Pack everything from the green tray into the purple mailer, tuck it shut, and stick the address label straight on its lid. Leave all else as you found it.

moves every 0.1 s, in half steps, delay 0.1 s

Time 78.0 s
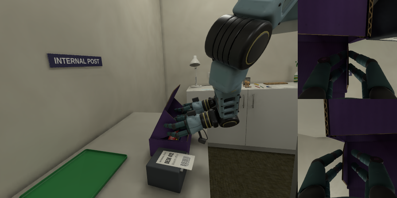C512 R535563441410527533465499406018t519483631i519517631m481517631r481483631e608495472 L513564390408527529470502405000t518507630i519495630m481494630r481507631e544492327

R591464484505488495500t500487500i500514500m500514500r500486500e530482545
R585448505507484486500t500483500i500517500m500517500r500483500
R572434532512476477500
R560426553514470471500t500492500i500509500m500509500r500491500
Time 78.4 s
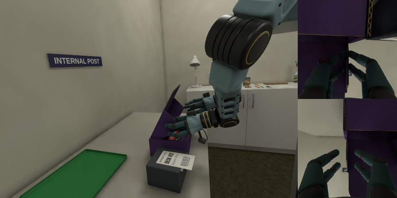C512 R547558439409531528472503404041t519471631i519528631m481528631r481472631e612492478 L513564390408527529470502405000t518507630i519495630m481494630r481507631e544492327

R550422563514466469500 Lt500483491m500529480r500471481
R544420565514466469500
R535420560516466468500e590380584
R521424553516466468500e592386563
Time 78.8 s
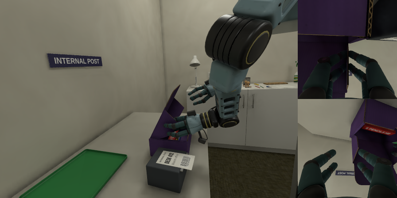C512 R556544450413547513494516401052t519466631i519534631m481534631r481466631e624471499 L513564391408527529470502405000t518507630i519495630m481494630r481507631e544492327

R503428544516464468500e592400543
R481432537516464468500e571412528
R460436526514464469500
R442440518514464469500
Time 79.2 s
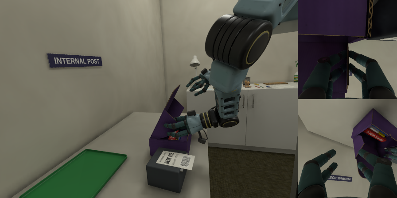C512 R555534457422563502517524404052t519466631i519534631m481534631r481466631e636456505 L513564391408527529470502405000t518507630i519495630m481494630r481507631e544492327

R424444507514464469500
R408448498514464467500
R392454491514464467500
R379458486515466464500e354430485
